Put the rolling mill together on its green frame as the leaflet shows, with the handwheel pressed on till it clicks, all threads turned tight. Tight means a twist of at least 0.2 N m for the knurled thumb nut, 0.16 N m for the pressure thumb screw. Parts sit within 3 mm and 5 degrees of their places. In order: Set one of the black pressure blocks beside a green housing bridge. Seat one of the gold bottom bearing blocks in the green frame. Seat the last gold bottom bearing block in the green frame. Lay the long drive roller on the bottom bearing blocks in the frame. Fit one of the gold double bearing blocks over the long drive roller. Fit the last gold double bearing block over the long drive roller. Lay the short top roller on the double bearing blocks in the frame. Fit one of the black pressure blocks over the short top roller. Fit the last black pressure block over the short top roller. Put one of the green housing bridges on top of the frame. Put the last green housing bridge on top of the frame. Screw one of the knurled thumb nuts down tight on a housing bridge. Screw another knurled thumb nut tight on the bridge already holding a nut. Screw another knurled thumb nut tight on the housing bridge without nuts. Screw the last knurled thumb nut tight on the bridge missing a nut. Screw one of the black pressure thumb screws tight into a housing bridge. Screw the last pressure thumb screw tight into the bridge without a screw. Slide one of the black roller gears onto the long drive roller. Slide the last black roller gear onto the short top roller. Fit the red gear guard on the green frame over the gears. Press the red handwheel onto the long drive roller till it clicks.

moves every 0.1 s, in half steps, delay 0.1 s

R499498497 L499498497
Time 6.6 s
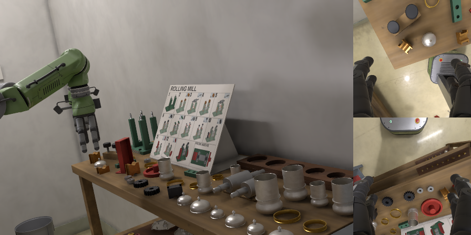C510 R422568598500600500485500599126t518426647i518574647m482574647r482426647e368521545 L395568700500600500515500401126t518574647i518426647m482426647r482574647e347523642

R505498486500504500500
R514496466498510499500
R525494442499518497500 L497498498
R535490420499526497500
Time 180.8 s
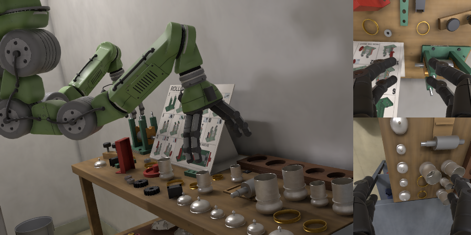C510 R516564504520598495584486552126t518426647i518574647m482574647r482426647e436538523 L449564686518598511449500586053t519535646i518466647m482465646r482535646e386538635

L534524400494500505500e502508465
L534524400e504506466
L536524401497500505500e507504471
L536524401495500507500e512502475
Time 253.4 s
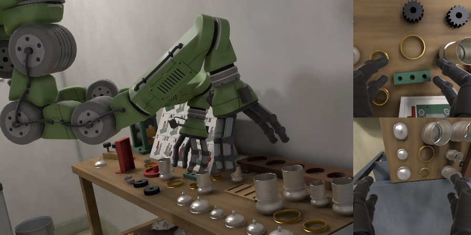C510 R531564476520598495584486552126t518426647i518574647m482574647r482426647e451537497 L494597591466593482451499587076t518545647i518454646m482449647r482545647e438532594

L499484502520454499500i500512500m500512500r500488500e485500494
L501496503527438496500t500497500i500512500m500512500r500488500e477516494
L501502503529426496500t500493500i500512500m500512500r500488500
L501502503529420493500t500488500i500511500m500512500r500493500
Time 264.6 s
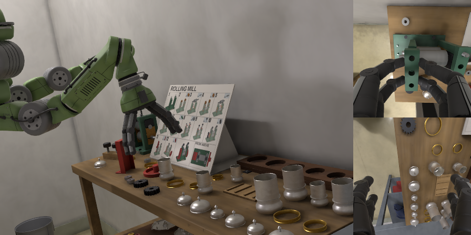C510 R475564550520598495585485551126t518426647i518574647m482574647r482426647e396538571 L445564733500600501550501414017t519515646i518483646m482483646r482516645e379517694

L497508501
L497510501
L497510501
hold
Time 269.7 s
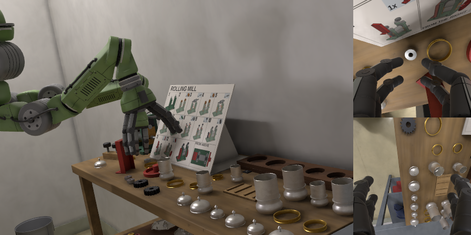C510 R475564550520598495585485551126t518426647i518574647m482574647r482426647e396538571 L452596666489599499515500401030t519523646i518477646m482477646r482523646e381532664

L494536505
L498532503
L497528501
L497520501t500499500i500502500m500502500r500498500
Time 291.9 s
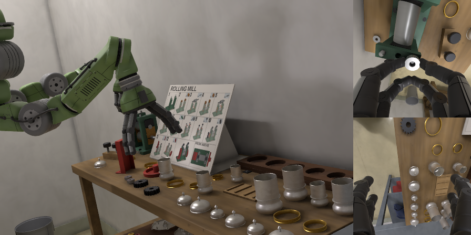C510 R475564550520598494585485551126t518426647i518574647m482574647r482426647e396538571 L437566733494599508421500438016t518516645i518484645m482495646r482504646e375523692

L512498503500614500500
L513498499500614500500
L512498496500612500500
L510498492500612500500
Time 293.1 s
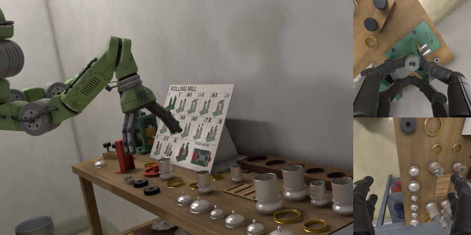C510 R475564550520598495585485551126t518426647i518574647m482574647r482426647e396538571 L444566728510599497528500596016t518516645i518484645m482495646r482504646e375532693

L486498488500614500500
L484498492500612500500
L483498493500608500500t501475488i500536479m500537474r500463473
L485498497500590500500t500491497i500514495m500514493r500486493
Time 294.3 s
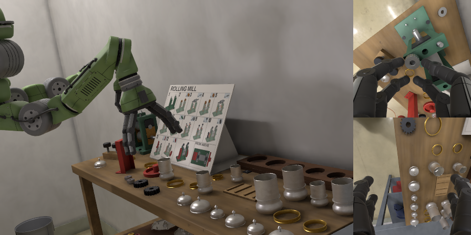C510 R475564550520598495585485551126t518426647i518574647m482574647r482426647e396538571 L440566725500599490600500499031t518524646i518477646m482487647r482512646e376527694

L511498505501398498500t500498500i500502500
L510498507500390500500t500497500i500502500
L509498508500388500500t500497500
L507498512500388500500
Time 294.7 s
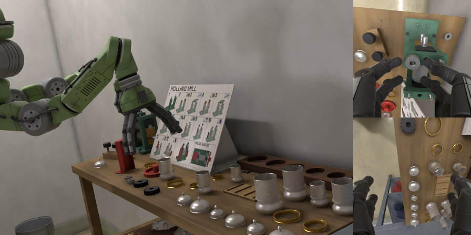C510 R475564550520598495585485551126t518426647i518574647m482574647r482426647e396538571 L442566726506599492577500564035t518526646i518475647m482476647r482524646e375526694

L503498514500388500500
L500498514501388498500
L497500515501388498500
L494500515500388500500
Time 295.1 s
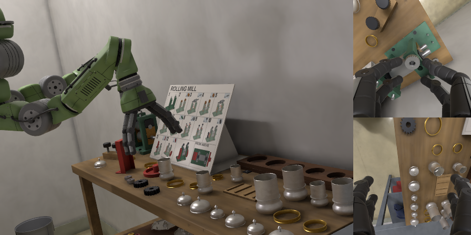C510 R475564550520598495585485551126t518426647i518574647m482574647r482426647e396538571 L444565729510599500504500600033t518524646i518475647m482476647r482524646e373524692

L493498514500388500500
L489498512500388500500
L486498510500386500500e504488498
L484498506501386498500e507498500
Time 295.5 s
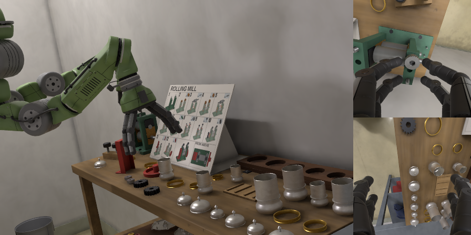C510 R475564550520598495585485551126t518426647i518574647m482574647r482426647e396538571 L443566733507600507428500569032t518524646i518476647m482476647r482524646e373520691

Re503502499 L483498503500388500500e506494499
L483498500500388500500e511494502
L482498498500386500500e508494503
L482500495500386500500e509496504
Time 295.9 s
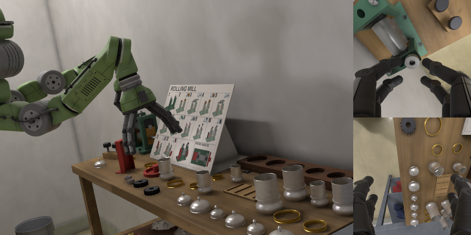C510 R475564550520598495585485551126t518426647i518574647m482574647r482426647e396538571 L440565734499599510400500492032t518524646i518476647m482476647r482524646e374519691

L483498493500388500500e510494507
Re502502501 L485500490500388500500e508492506
L489498488500388500500e507492505
Re503502499 L491498484500386500500e507492505
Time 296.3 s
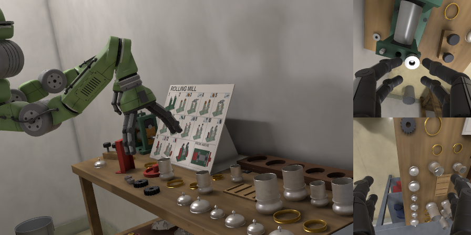C510 R475564550520598495585485551126t518426647i518574647m482574647r482426647e396538571 L436566732492599506439500420032t518524646i518476647m482476647r482524646e375518691

Re503504499 L494500484500386500500e505492506
L498498484500386500500e504496505
Re503504499 L500498486500392500500e501494506
Re503504499 L501498488500410500500e499490504
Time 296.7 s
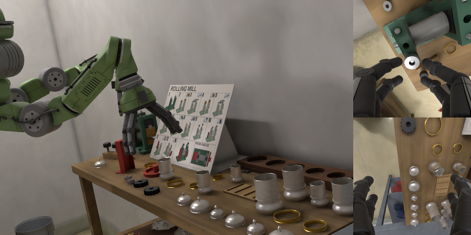C510 R475564550520598494585485551126t518426647i518574647m482574647r482426647e397539570 L436566728490599498520500402032t518524646i518476647m482476647r482524646e376517692

L501500491500434500500t500498500i500503500m500503500r500498500e501498503
L501500496500464500500t500496500i500505500m500505500r500496500e502504504
L498502499500488500500i500505500m500505500r500496500
Lt500496500i500505500m500505500r500496500
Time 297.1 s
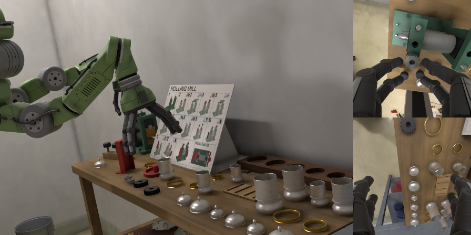C510 R475564550520598495585485551126t518426647i518574647m482574647r482426647e397539570 L436566726492599493564500424028t518522646i518478647m482478647r482522646e375516693

L497502501t500496500i500505500m500505500r500496500
L497502501500502500500t500496500i500505500m500505500r500496500
Lt500501500i500500499m500505500r500496500
L497500501500502500500i500499499m500505500r500496500
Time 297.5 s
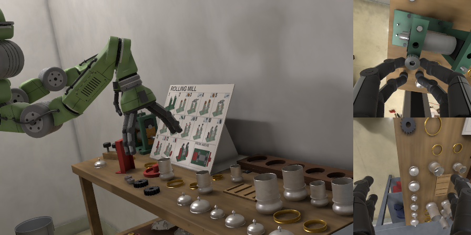C510 R475564550520598495585485551126t518426647i518574647m482574647r482426647e397539570 L437566727492599493565500424021t518518647i518482647m482484647r482518646e375517693

Lm500505500r500496500
Lm500505500r500496500
Lm500505500r500496500
L496500499500502500500i500499500m500505500r500495500
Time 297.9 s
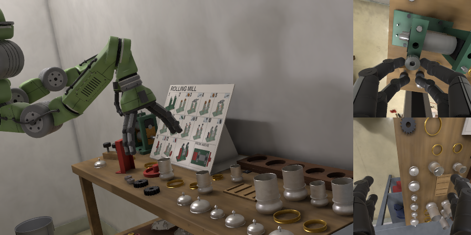C510 R475564550520598495585485551126t518426647i518574647m482574647r482426647e397539570 L437566727492599493564500423023t518520646i518481646m482490647r482513646e375517693

Lm500505500r500495500
L497498501r500495500
Lr500495500
Lt500493498i500510497m500511495r500490495
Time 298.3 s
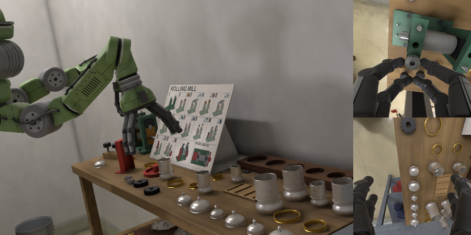C510 R475564550520598495585485551126t518426647i518574647m482574647r482426647e397539570 L436566727492599493563500423024t518520646i518480646m482494647r482508647e375517693

Lt500479491i500529486m500530481r500472482
Lt500468483i500543474m500543465r500459467
L497498501501502498500t500466480i500544470m500545460r500457463
L496498502501520498500i500544470
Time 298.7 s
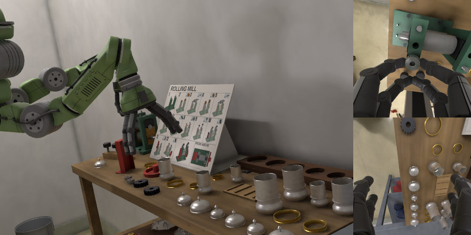C510 R475564550520598495585485551126t518426647i518574647m482574647r482426647e397539570 L436566727491599493564500423017t518517646i518484645m482496646r482505645e375517693

L495498504500544500500m500544461r500457464
L493498510500574500500
L494498513500598500500
L495498514500610500500e504514498
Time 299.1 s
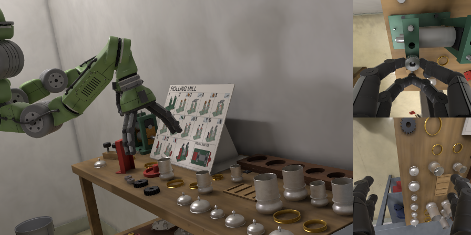C510 R475564550520598495585485551126t518426647i518574647m482574647r482426647e397539570 L436567728490599496536500407016t518516645i518484645m482496646r482505645e376519693

L497498515500612500500e501506498
Re493484503 L503498514500614500500e499504497
L505498513500614500500e501510498
L507498512498614499500e500518500
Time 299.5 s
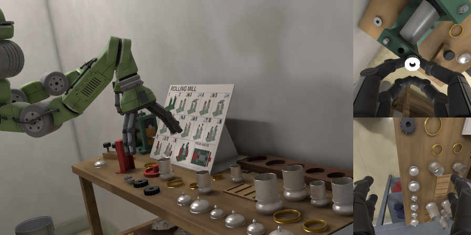C510 R475564550520598494585486551126t518426647i518574647m482574647r482426647e396538571 L436567731490599505456500410016t518516645i518484645m482496646r482505645e376521692

L509498508500614500500e498524499
L511498505500614500500
L512498503500614500500
L513498499500614500500
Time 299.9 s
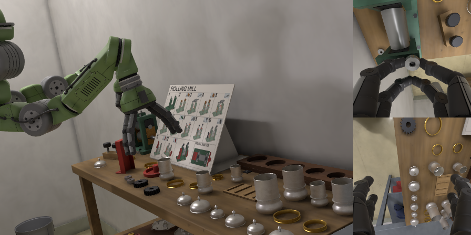C510 R475564550520598495585486551126t518426647i518574647m482574647r482426647e396538571 L439567734497599510404500474016t518516645i518484645m482496646r482505645e375526692

L512498496500614500500
L512498493500614500500
L508498491500614500500
L506498487500612500500
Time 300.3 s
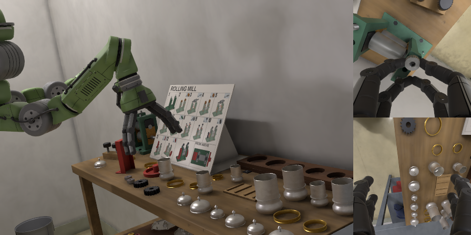C510 R475564550520598495585485551126t518426647i518574647m482574647r482426647e396538571 L442567733506599509417500555016t518516645i518484645m482496646r482505645e376532692

L505498486500614500500
L500498486500614500500e503498507
L498498484500612500500
L496498485500614500500
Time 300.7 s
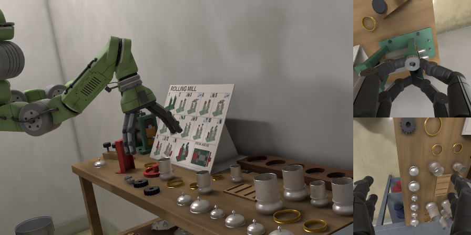C510 R475564550520598494585486551126t518426647i518574647m482574647r482426647e396538571 L444567730510599502486500599016t518516645i518484645m482496646r482505645e376534693

L493498486500614500500
L489498488499614502500
L486498488499612502500
L484498492500612500500
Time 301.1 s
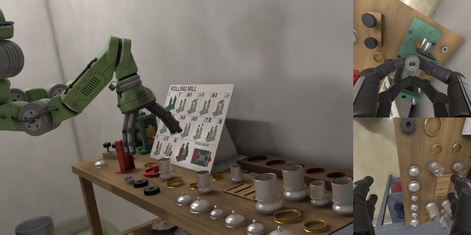C510 R475564550520598495585485551126t518426647i518574647m482574647r482426647e396538571 L443567727508599493565500576016t518516645i518484645m482496646r482505645e376533694

L483498493500612500500t501472484i500539476m500540468r500462471
L483498496500596500500t500488495i500518493m500519490r500482491
L487498498500572500500t499500500i500500501m500500501r500500501
L492496502500542500500t499501500i500499500m500499500r500501500
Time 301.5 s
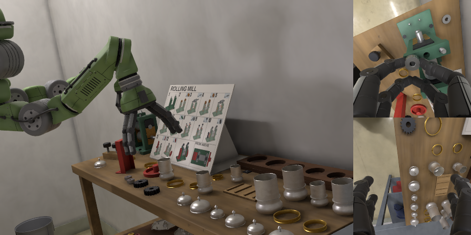C510 R475564550520598495585485551126t518426647i518574647m482574647r482426647e396538571 L440567725500599490600500507017t519517645i518484645m482496646r482506645e377529694

L496496499500518500500t500501500i500499500m500499499r500501499
Lt500501500i500499500m500499499r500501499
L497496501500496500500t500504499i500497499m500496499r500504499
L500494500500478500500t500509500i500491500m500487500r500513500
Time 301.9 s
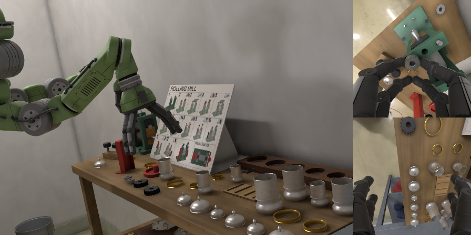C510 R475564550520598495585485551126t518426647i518574647m482574647r482426647e396538571 L439566725498599490599500487022t518519646i518481646m482494647r482508646e377528694

L503494499500454500500m500483500r500514501
L507498500498426499500t501503501i500495501r500511501
L509498504501400498500t501499501i500500501r500506501
L510498507501388498500t500497500i500503500
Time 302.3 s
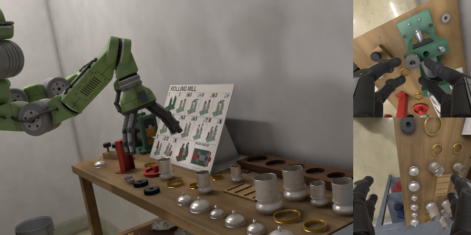C510 R475564550520598495585485551126t518426647i518574647m482574647r482426647e396538571 L441566725502599490598500520038t518527646i518473646m482479646r482521646e376527694

L510498510500388500500t500497500i500503500
L508498513500388500500
L505498513500388500500
L501500513500386500500
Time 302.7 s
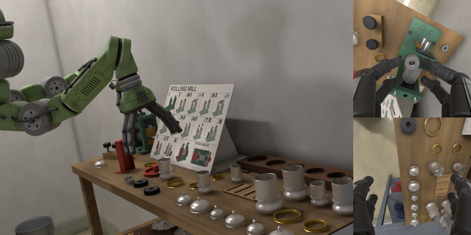C510 R475564550520598495585485551126t518426647i518574647m482574647r482426647e396538571 L444566728508600495551500586032t518524646i518476646m482476646r482524647e374525693

L498498513501386498500
L495498514501386498500
L493498514500388500500
L488498514500388500500
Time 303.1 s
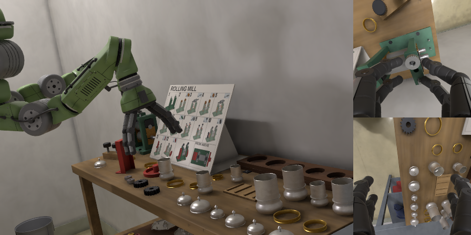C510 R475564550520598495585485551126t518426647i518574647m482574647r482426647e396538571 L444566731510599503469500595032t518524646i518476646m482476646r482524647e373523691

L488498511500386500500e504490498
L486500507500386500500e507496500
L482498505500386500500e509498501
L482498502500386500500e509494501
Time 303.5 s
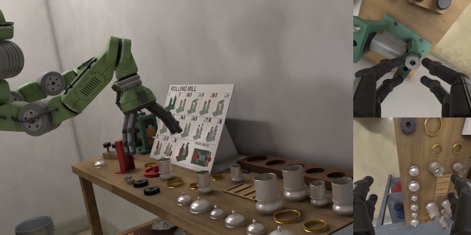C510 R475564550520598495585485551126t518426647i518574647m482574647r482426647e396538571 L442566733504600509408500539032t518524646i518476646m482476646r482524647e373520691

L481498499500386500500e509494504
L482498495500386500500e509494504
L484500492502386501500e509494504
Re502502501 L485500490502386501500e508490503
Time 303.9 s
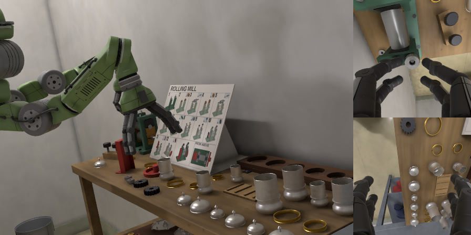C510 R475564550520598495585485551126t518426647i518574647m482574647r482426647e396538571 L438566733496600509410500457032t518524646i518476646m482476646r482524647e374519691

L489498488500386500500e508494506
L492498487501386498500e507496507
Re503502499 L493500486500386500500e504492505
L496498485500386500500e503490507
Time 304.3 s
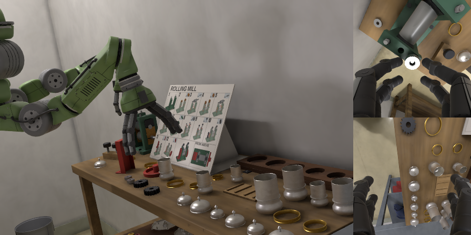C510 R475564550520598495585485551126t518426647i518574647m482574647r482426647e396538571 L436566731490599503473500404032t518524646i518476646m482476646r482524647e376518692

Re503502499 L498498484500388500500e501492506
Re503504499 L502498487500404500500e499492504
L501500491500428500500t500499500i500501500m500501500r500498500e501498503
L501500496501458498500t500496500i500504500m500505500r500495500e501504503
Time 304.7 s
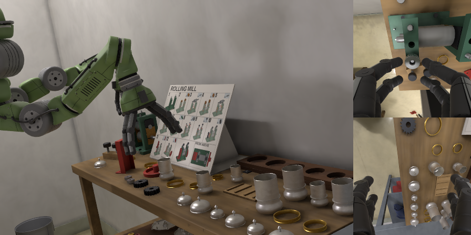C510 R475564550520598494585485551126t518426647i518574647m482574647r482426647e396539570 L436566727491599495550500413032t518524646i518476646m482476646r482524647e375516693

L498502499r500495500
Lt500496500i500504500m500505500r500495500
L497502501t500496500i500504500m500505500r500495500
Lt500496500i500504500m500505500r500495500
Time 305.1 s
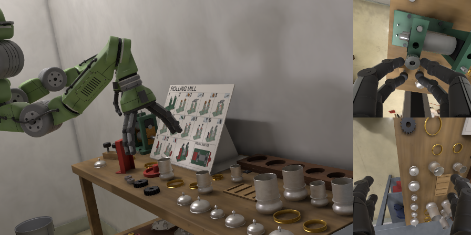C510 R475564550520598494585485551126t518426647i518574647m482574647r482426647e397539570 L437566727492599494565500424024t518520646i518480646m482480646r482519647e375517693

L497500501500502500500t500501500i500504500m500505500r500495500
Li500499500m500505500r500494500
Lm500505500r500494500
Lm500505500r500494500
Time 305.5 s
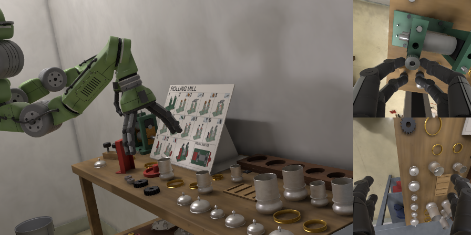C510 R475564550520598495585485551126t518426647i518574647m482574647r482426647e397539570 L437566727492600494564500423022t518519647i518482647m482486646r482513647e375517693

L497500501500502500500m500505500r500494500
Lm500505500r500495500
Lm500505500
Lt500496499i500506498m500506497r500493497
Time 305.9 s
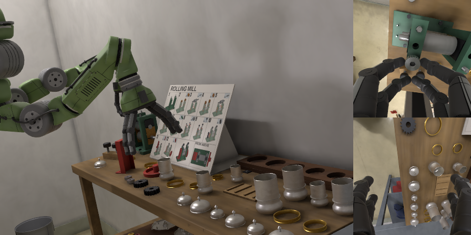C510 R475564550520598495585485551126t518426647i518574647m482574647r482426647e397539570 L437567727492599494564500423023t518520646i518480647m482492647r482506647e375517693

Lt500481492i500526488m500525485r500474484
Lt500469484i500541475m500539470r500459468
Lt500466480i500545469m500543464r500455461
L497498501500502500500
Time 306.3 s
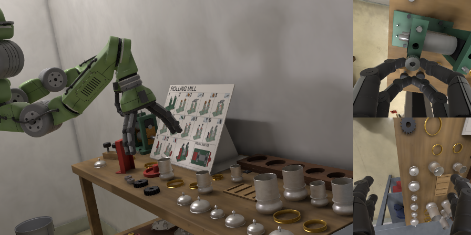C510 R475564550520598495585485551126t518426647i518574647m482574647r482426647e397539570 L437567727492599494564500423017t518517646i518484645m482495645r482504646e375517693

L494498501500520500500
L492496504500544500500
L492496509500574500500
Re497490501 L494496513500600500500
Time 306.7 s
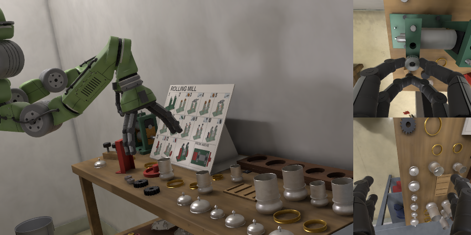C510 R475564550520598495585486551126t518426647i518574647m482574647r482426647e397539570 L436567728490599496544500410016t519516645i518484645m482494645r482503646e375518693

L495496514498612499500e507518500
L497496515498614499500e503508499
L503498514500616500500e499504497
L505496513501616498500e498510496
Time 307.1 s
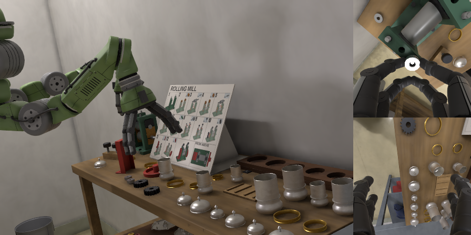C510 R475564550520598494585486551126t518426647i518574647m482574647r482426647e396538571 L436567731490599503464499407016t519516645i518484645m482494645r482503646e376521692

L508496510500616500500e498514496
L509496508500616500500
L511496505500616500500
L512496503498616499500
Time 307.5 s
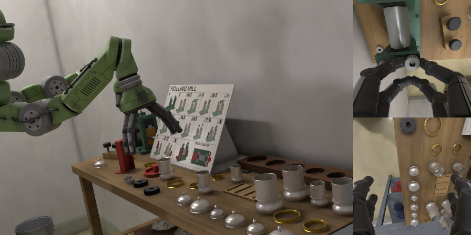C510 R475564550520598495585485551126t518426647i518574647m482574647r482426647e396538571 L438567733496599510406500466016t519516645i518484645m482494645r482503646e375525691

L513496499498616499500
L512496496500614500500
L510496492500614500500
L510496490500616500500
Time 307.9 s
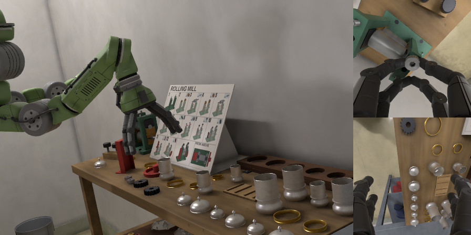C510 R475564550520598495585485551126t518426647i518574647m482574647r482426647e396538571 L442567733505599509413500549016t519516645i518484645m482494645r482503646e376531692

L506496487500616500500
L505496486500614500500e503500507
L501496484500616500500e501492506
Re502502501 L497496483500616500500e499482504
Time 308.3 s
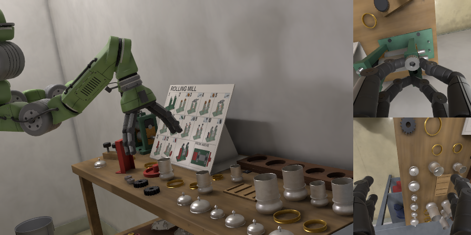C510 R475564550520598494585486551126t518426647i518574647m482574647r482426647e396538571 L444567730510599502480500598016t519516645i518484645m482494645r482503646e376534693

L494496484500616500500
L491496484500614500500
L489496488500616500500
L486496488499616502500
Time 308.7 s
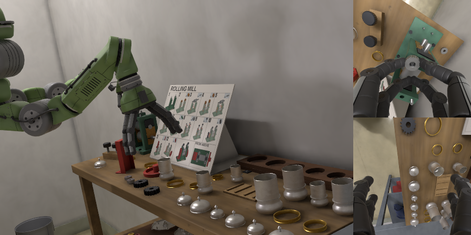C510 R475564550520598495585485551126t518426647i518574647m482574647r482426647e396538571 L443567727508599494562500579016t519516645i518484645m482494645r482503646e375532694

L484496492500616500500
L482496495500614500500t500472484i500540475m500538471r500461469
L483496496500596500500t500488495i500519493m500518491r500481490
L488496499500572500500t500501500i500500501m500500501r500500501
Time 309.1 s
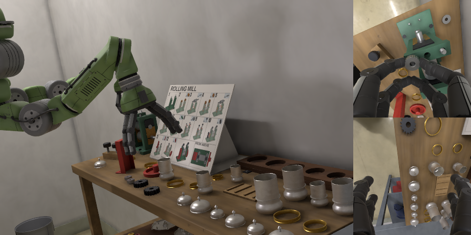C510 R475564550520598495585485551126t518426647i518574647m482574647r482426647e396538571 L440567725501599489600500506016t519516645i518484645m482494645r482503646e376530694

L491496499500542500500i500499500m500499500r500501500
L496496499500518500500t500501499i500499499m500499499r500501499
L497496501500504500500t500501500i500499499m500499499r500501499
L497496501500496500500t500504500i500497499m500496499r500504499
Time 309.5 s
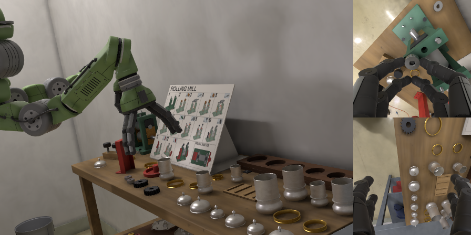C510 R475564550520598495585485551126t518426647i518574647m482574647r482426647e396538571 L439566725498599490598500479022t519519645i518481646m482492646r482506647e377527694

L500496500500478500500t500508501i500492500m500487500r500513500
L503496499500454500500i500492501m500486501r500517500
L507496500500424500500t500503501i500496501m500489501
L511498502500400500500t499499501i500501501m500494501
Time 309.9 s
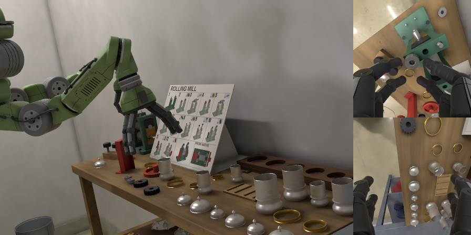C510 R475564550520598495585485551126t518426647i518574647m482574647r482426647e396538571 L440566725500599489600500503036t519526646i518474646m482480646r482519646e376526694

L511498505500388500500i500503500
L509498508502384501500
L508498510503384499500i500501500
L507498512501386498500
